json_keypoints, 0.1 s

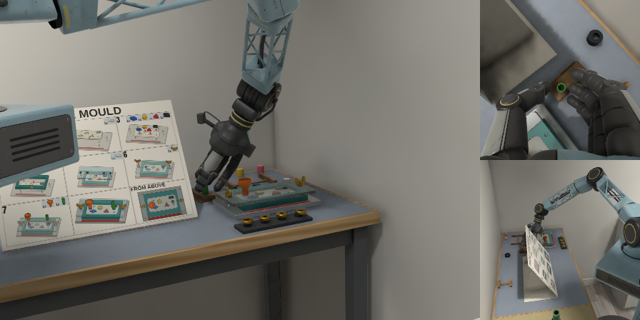R 811 14 852, -1 56 -83, 100 7 4, 32, tips 0 -28 176, 30 26 178, 0 27 178, -30 26 178. Camera -428 -617 1198, 90 39 -21, 39 -92 -5
{"arm": {"points": [811.5, -52.9, 952.0, 784.8, 12.2, 851.4, 836.5, 15.6, 853.3], "thumb": [0.0, -28.4, 176.2], "index": [30.3, 26.1, 178.1], "middle": [0.0, 26.8, 178.2], "ring": [-30.3, 26.3, 178.3]}}

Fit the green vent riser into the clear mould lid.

{"arm": {"points": [811.4, -52.8, 951.8, 787.5, 12.3, 851.2, 833.9, 15.4, 852.9], "thumb": [0.0, -24.4, 176.2], "index": [30.3, 22.2, 178.1], "middle": [0.0, 22.8, 178.2], "ring": [-30.3, 22.3, 178.3]}}
